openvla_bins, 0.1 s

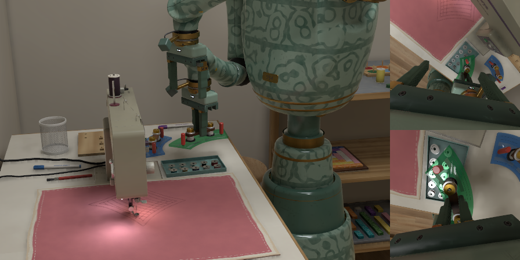R 15 2 1820, 2 94 34, -61 -26 75, 17. L -19 -107 1661, 2 94 33, -63 -24 74, 110. Base. Camera 696, -2 -94 -33

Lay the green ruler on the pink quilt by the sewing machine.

128 129 123 129 133 131 25 128 128 128 128 128 128 255 128 128 128
